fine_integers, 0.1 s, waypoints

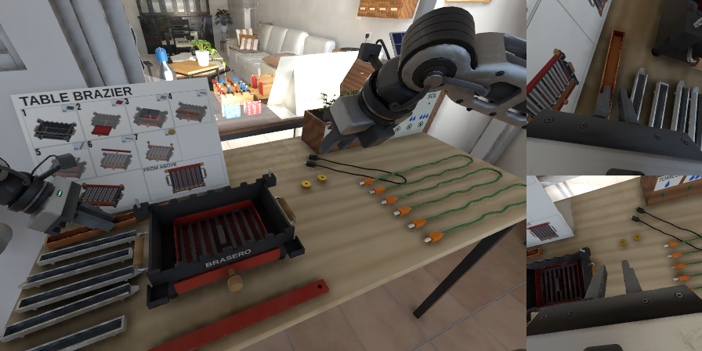R 413 -300 209, 57 -1 -82, -2 -100 0, 28. L 568 162 31, 3 -57 -82, -100 -5 0, 15. Base. Head -23 37. Camera 120 -33 420, 74 -30 -61, -38 -92 0
41341,-30019,20949,29901,-300,9360,2759,56790,16207,3148,19261,-18296,6081,1512,0,0,0,-3927,6502

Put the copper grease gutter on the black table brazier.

41337,-30025,20957,29899,-301,9363,2759,56790,16207,2148,19269,-18295,6086,1512,1,4,1,-3850,6512
